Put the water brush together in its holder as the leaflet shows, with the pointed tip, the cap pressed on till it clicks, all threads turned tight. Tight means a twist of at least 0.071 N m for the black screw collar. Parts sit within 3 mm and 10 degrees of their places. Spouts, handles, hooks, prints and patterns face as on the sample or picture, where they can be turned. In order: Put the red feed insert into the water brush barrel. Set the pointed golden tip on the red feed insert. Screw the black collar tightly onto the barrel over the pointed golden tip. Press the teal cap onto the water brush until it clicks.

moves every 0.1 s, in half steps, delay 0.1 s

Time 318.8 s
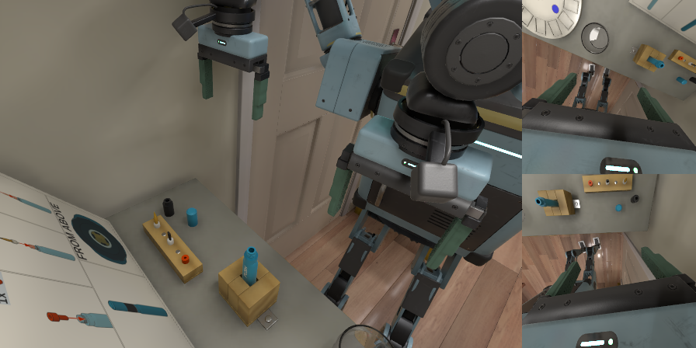C539 R491562378499600500420500560110e523495447 L541567309499600500420499560110e615519286

hold
B500502500
B500506500
B500512500
B500518500
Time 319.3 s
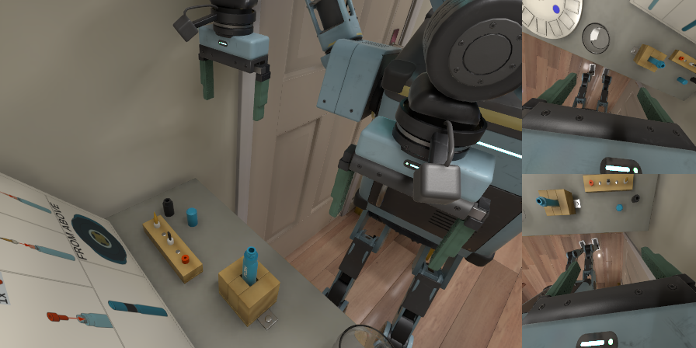C539 R493562377500600499420500560110e525495446 L543567308499600500420500560110e617519285

B500523500
B500527500
B500530500
B500533500
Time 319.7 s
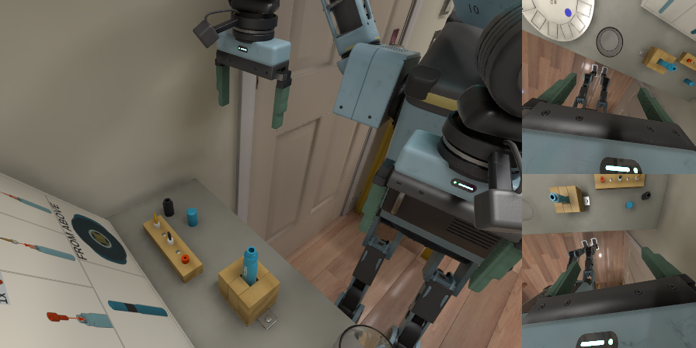C539 R503562370499600499420500560110e534495439 L552567301499600500420499560110e626519278

B500534501
B500535501
B500534500
B500532500
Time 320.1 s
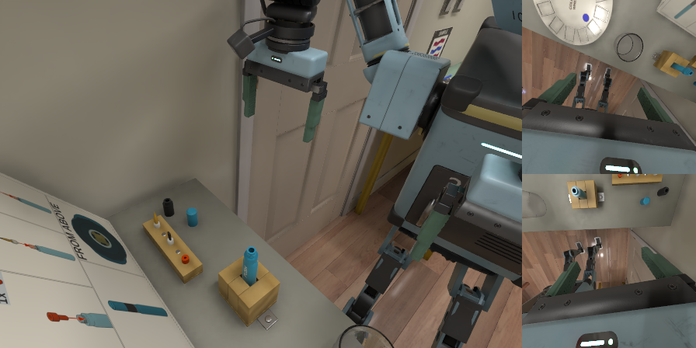C539 R515562360499600500420500560110e546495430 L565567291499600500420499560110e639519269

B500529500
B500526500
B500522500
B500517500
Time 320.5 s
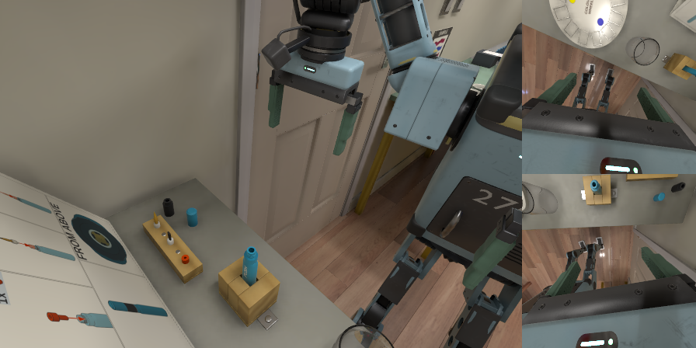C539 R525562353499600500420500560110e556495423 L575567284499600500420499560110e648519262

B500511500
hold
hold
hold
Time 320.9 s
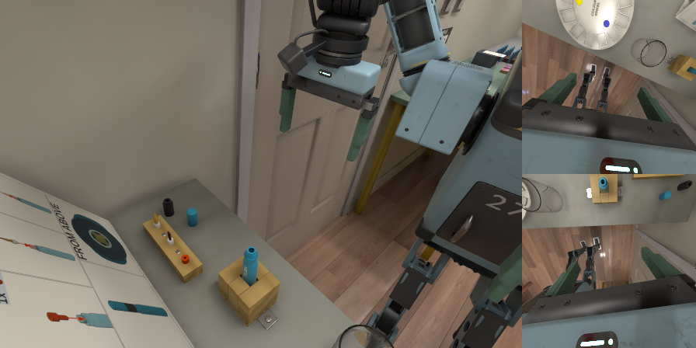C539 R527562351499600500420500560110e558495421 L577567282499600500420499560110e651519260

hold
hold
R487506495500494500460e475514501
R467516493500488498460e446534502
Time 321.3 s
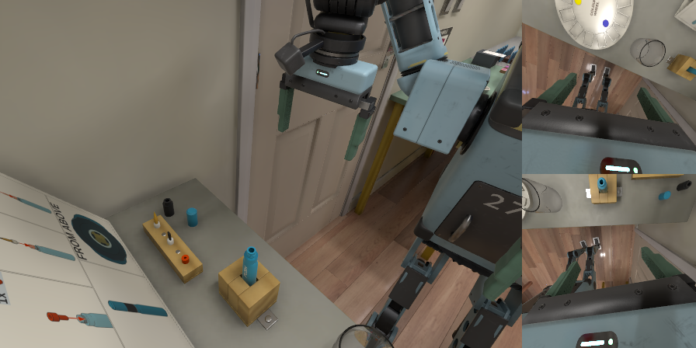C539 R526563351499600500419500559110e556496421 L577567282499600500420499560110e650519260

R443530489500484498460e422554499
R423538485500482500500e411566495
R416544483500482500460e426556482
R416548483500482500460
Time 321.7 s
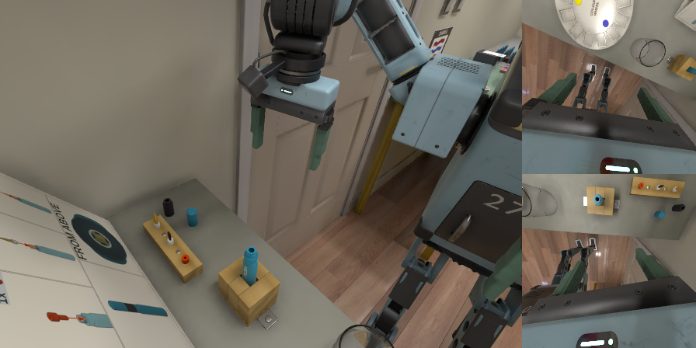C539 R510570348501600500412501548077e539508419 L576567283499600500420499560110e651519260

R418554484500480502460
R420556482500478502462
R423562485500478502500
R428568484500480502500
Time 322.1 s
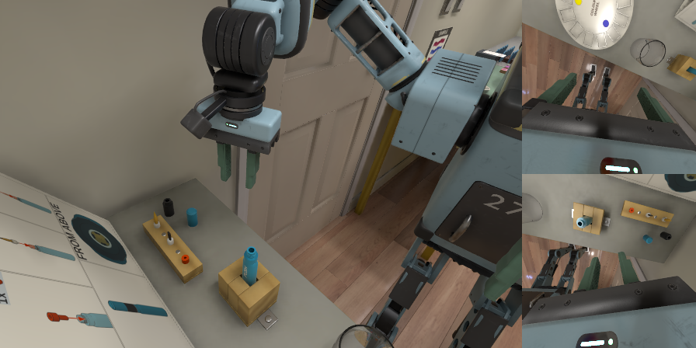C539 R493583345500600500406500533025e529516411 L577567282499600500420499560110e650519260

R434574485500480502500
R439578487498480502500
R445582488498480500500
R453588490500480500500
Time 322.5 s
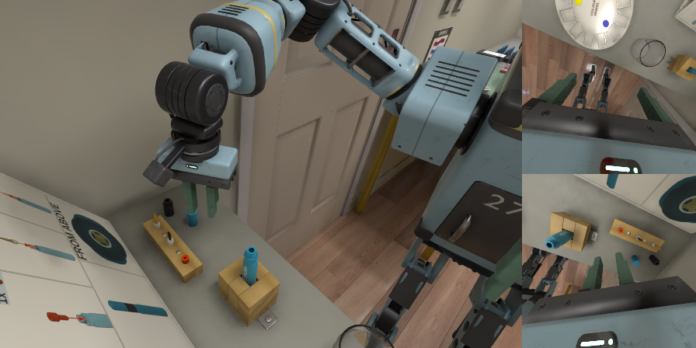C539 R479600342501600500402501518025e521526403 L577567282499600500420499560110e650519260

R463588492500482502500
R473584492498484502500e484532472
R485566495498488502500e487526477
R492544498500492502500
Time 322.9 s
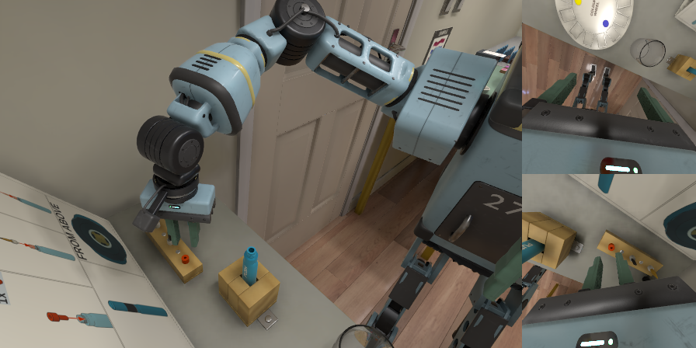C539 R472618341500600500400500507025e517534396 L576567282499600500420499560110e650519260

R496522499
R498506500500498500500
hold
hold
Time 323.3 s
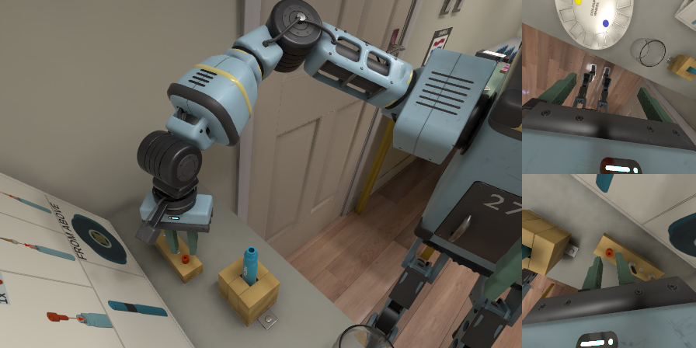C539 R472621341500600500400500504025e516535395 L576567282499600500420499560110e650519260

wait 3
R500516500
R500530500
R500536500
R498532500
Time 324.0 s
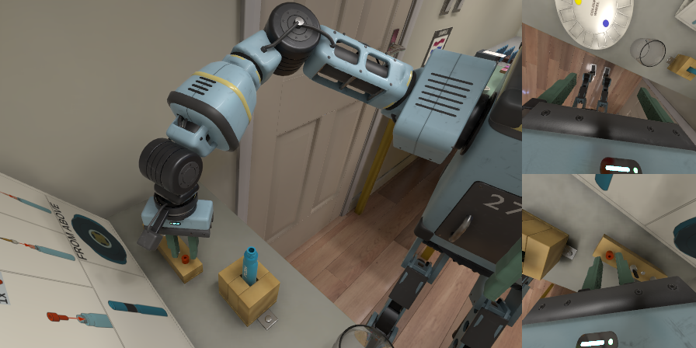C539 R472626341500600500400500504025e515537394 L576567282499600500420499560110e650519260

R500520500
R500506500
hold
hold
hold
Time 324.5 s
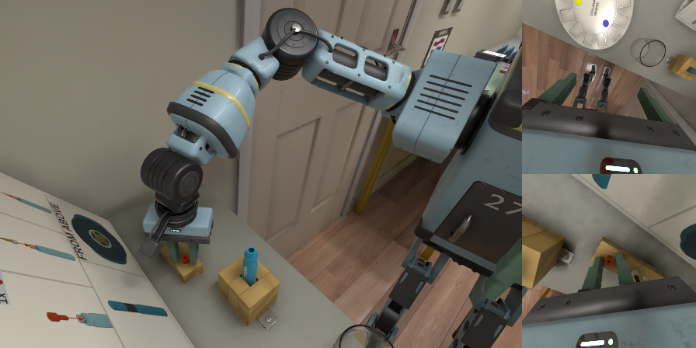C539 R472629341500600500400500504025e515539393 L576567282499600500420499560110e650519260

hold
hold
hold
R500500500500500500488
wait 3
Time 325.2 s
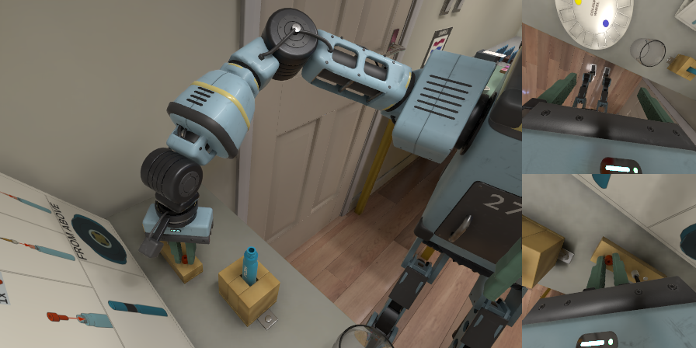C539 R472629341500600500400500504014e515539393 L577567282499600500420499560110e650519260

R500488500
R500466500
R502442498
R507426495
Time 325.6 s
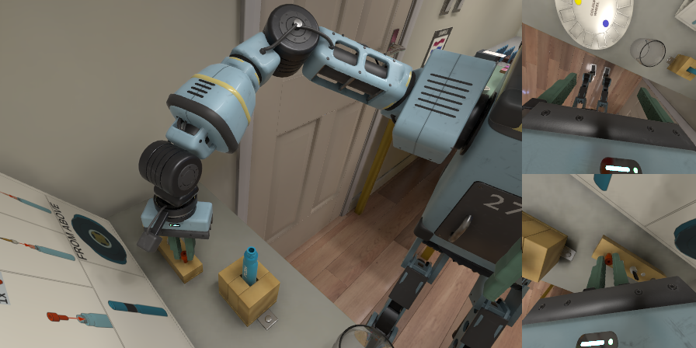C539 R472622340500600500400500504014e516536395 L576567282499600500420499560110e650519260

R516418491
R527414488e520456513
R539416482e523452509
R548420476
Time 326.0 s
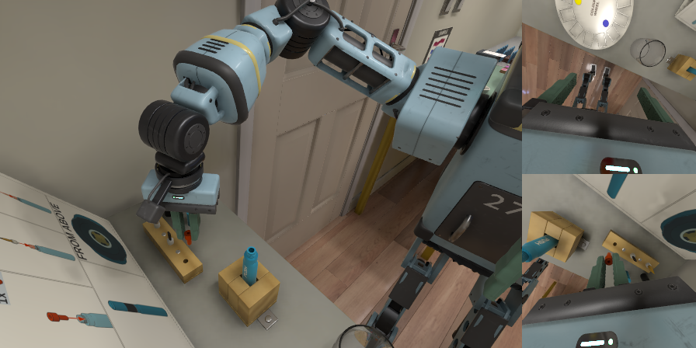C539 R478603338500600500400500504014e520527398 L576567282499600500420499560110e651519260

R559430474
R568440470
R575454466
R577472466
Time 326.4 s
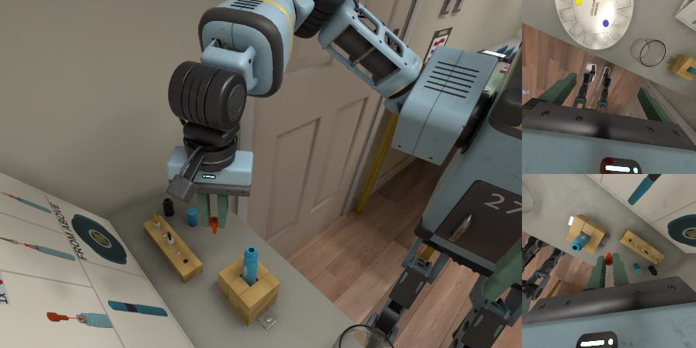C539 R492590331500600500400500504014e525518399 L576567282499600500420499560110e650519260

R566490470
R548502478
R529506488
R511502494
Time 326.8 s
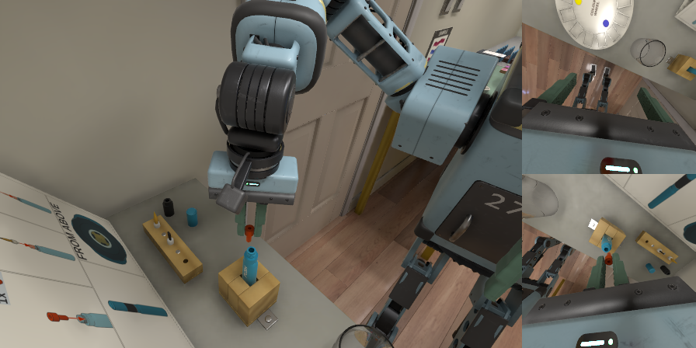C539 R503589326500600500400500504014e527515397 L577567282499600500420499560110e650519260

R502500498
hold
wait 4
R500514500e501500496
R500528502e499502496
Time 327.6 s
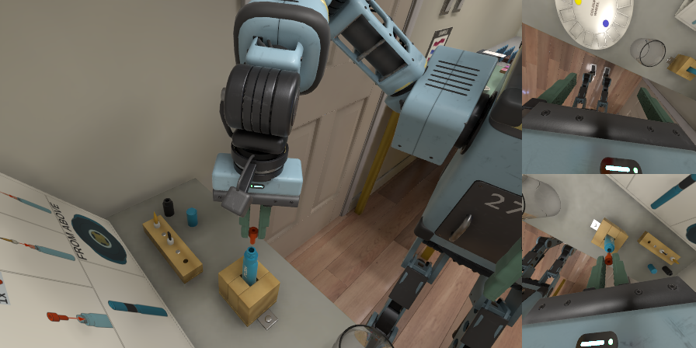C539 R504589326500600500400500504014e527515396 L577567282499600500420499560110e650519260

R500526502
R498516500
R500518500
R500518500
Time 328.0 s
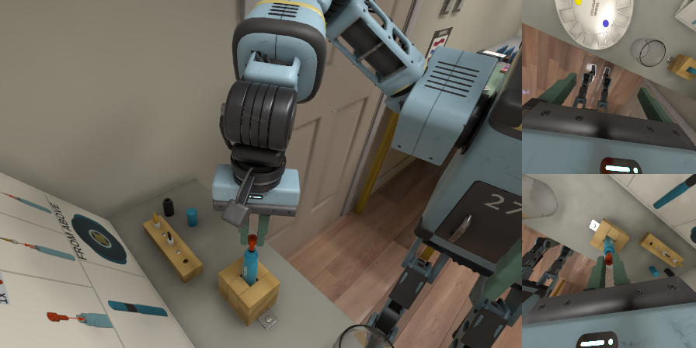C539 R504594326500600500400500504014e526516395 L577567282499600500420499560110e650519260

R500522500
R500524500
R500522502
R500514502
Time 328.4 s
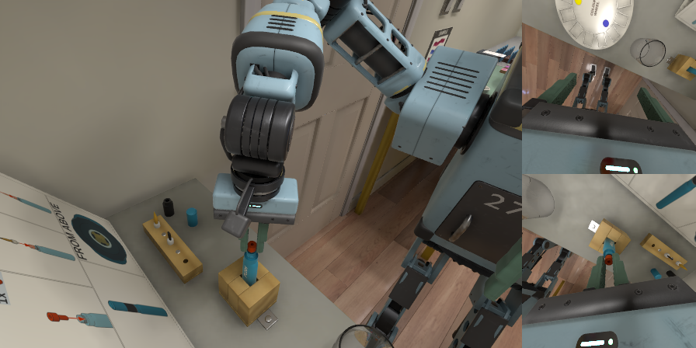C539 R504599326500600500400500504014e525517395 L577567282499600500420499560110e650519260

R500508502
R500506500
hold
hold
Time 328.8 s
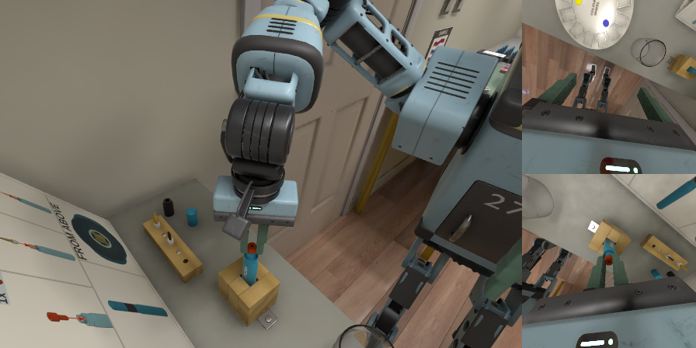C539 R504599326500600500400500504014e525517395 L577567282499600500420499560110e650519260

R500504502
hold
R500504502500500500510
hold
R500502500
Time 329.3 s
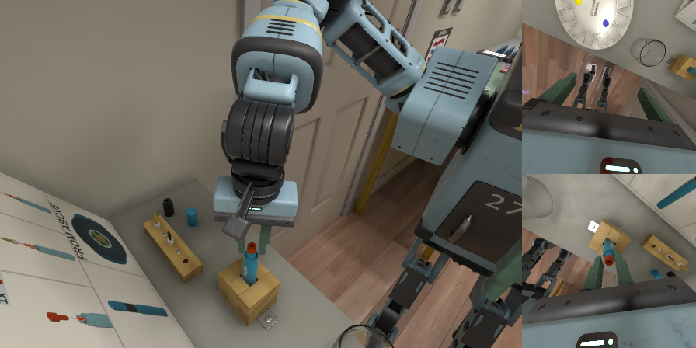C539 R504599326500600500400500504024e525517395 L576567282499600500420499560110e650519260

hold
R500498500
R495486503
R486474509
R459480528500496500500
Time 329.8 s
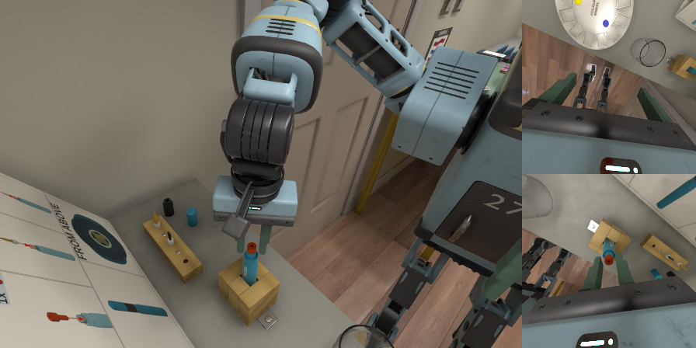C539 R503597327500600500400500504024e525517396 L577567282499600500420499560110e650519260

R432494546500494500500
R418506556500494500500
R416514557500494500500
R418520557500494500500
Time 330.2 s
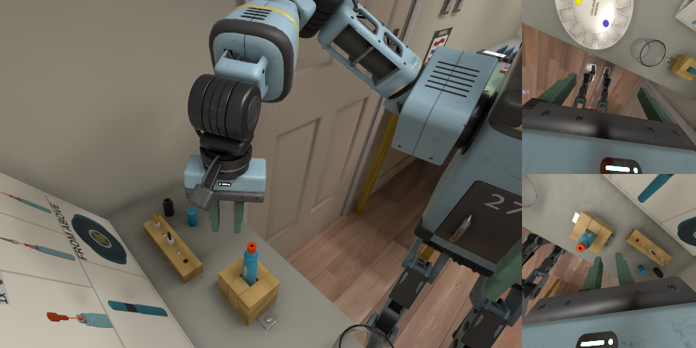C539 R488596337500600500400500500024e522524404 L576567283499600500420499560110e650519260

R418524557500494500500e487530513
R418528557502494500500
R418532556502494502500
R420540554500494502500
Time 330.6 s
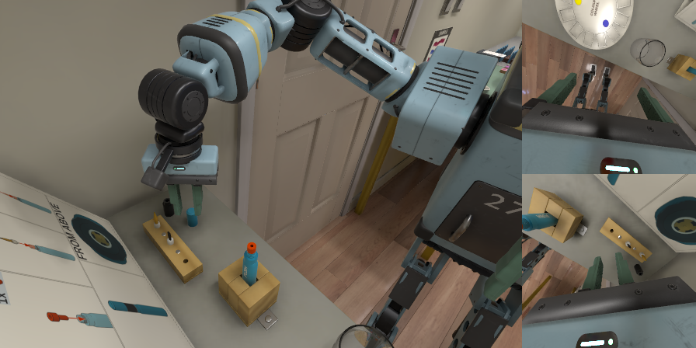C539 R470602350501600500400501495024e519531406 L577567282499600500420499560110e651519260

R425544553500494502500
R432556546500494502500
R445568537500494500500
R469572522
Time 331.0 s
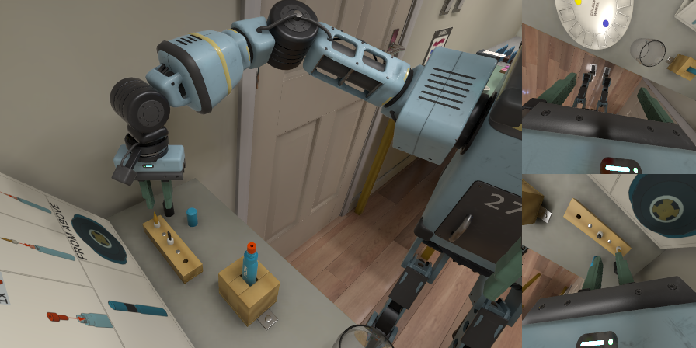C539 R454613361500600500400500491024e515541402 L577567282499600500420499560110e651519260

R490570506
R500558500
R502544498500500502500
R500524498
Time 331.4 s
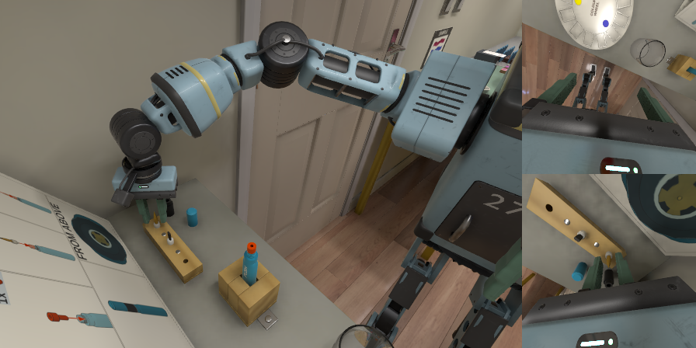C539 R452627363500600500401500490024e513547400 L577567282499600500420499560110e650519260

hold
hold
hold
hold
hold
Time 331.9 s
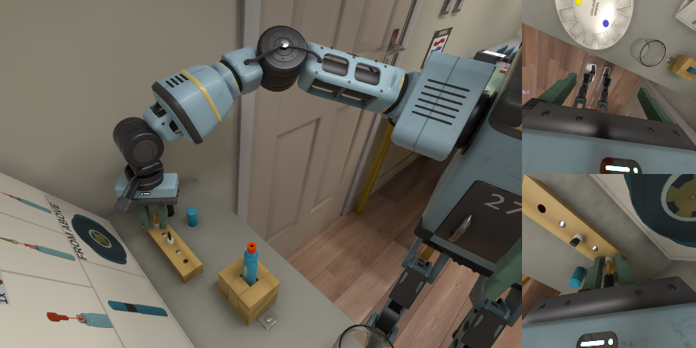C539 R452629362500600500401500490024e513547400 L576567282499600500420499560110e650519260

hold
R500500500500500500487
hold
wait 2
R500492500
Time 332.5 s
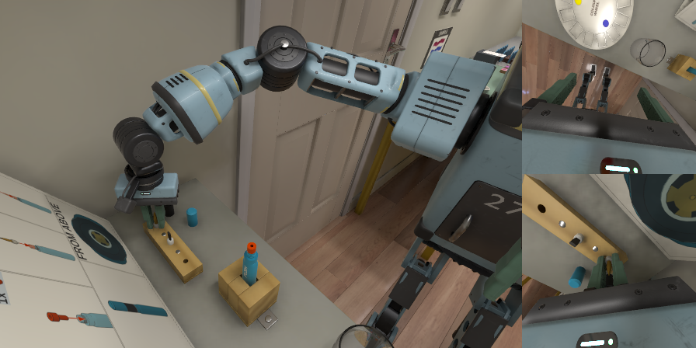C539 R452629362500600500401500490012e513547400 L577567282499600500420499560110e650519260

R500476500
R504454499500496500500
R512432492500490500500
R522420482500484500500e514454511
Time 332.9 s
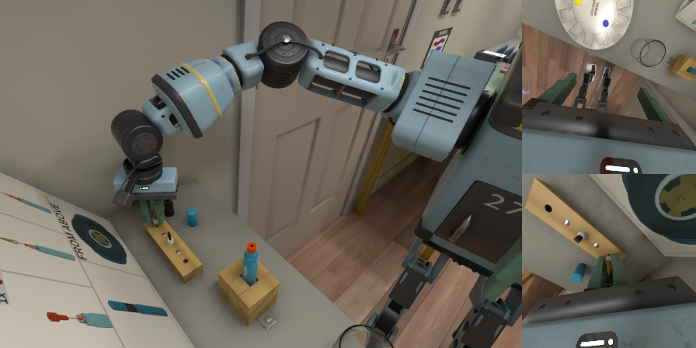C539 R452622362500600500401500487012e515543403 L576567282499600500420499560110e650519260

R537418473500482500500e515452514
R551422464500480498500
R561432458500480498500
R566440453500478500500
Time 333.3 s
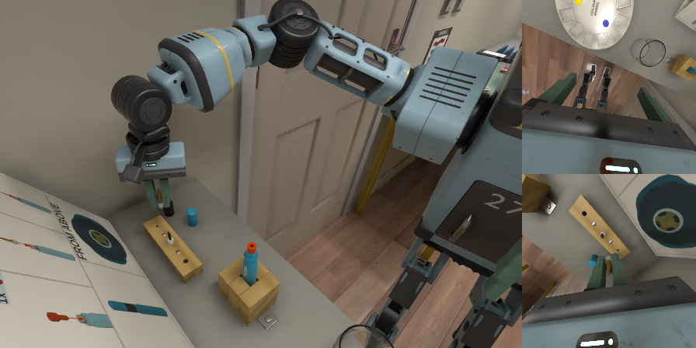C539 R461604356500600500404500473012e518533406 L577567282499600500420499560110e650519260

R569448450500478500500
R573456449500478498500
R577464448500478498500
R580470446500478500500
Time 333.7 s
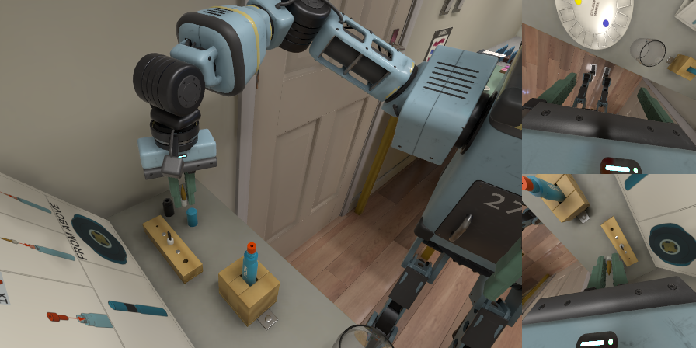C539 R477593345500600500409500458012e521526406 L577567282499600500420499560110e650519260

R580478444500478500500
R580488444500480498500e512472474
R578496446500480498500e511474470
R565500455498482498500e508482475
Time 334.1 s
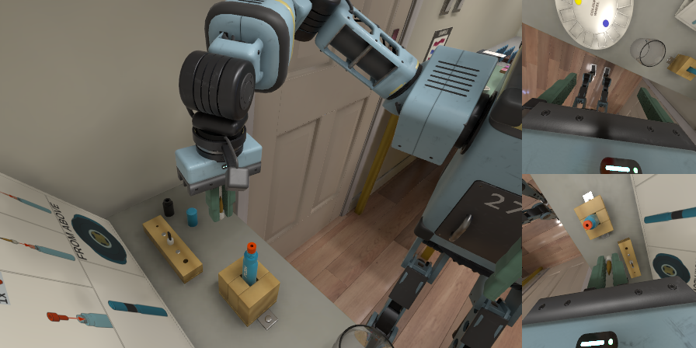C539 R495589332500600500418500443012e524520401 L577568282499600500420499560110e650519260

R548502468498484500500
R529506482500488500500
R510504492
hold
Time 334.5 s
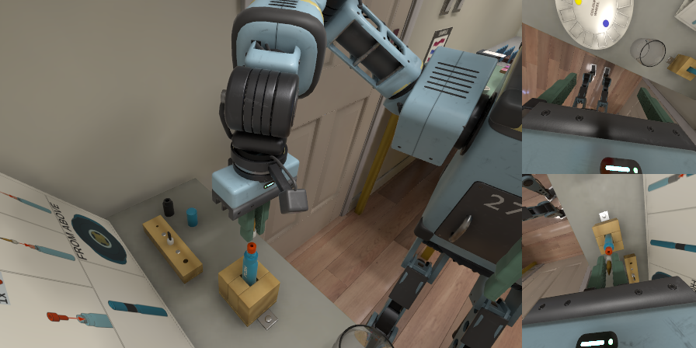C539 R504590326499600500424500435012e525519398 L577567282499600500420499560110e650519260

R500500500
hold
hold
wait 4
R498512500
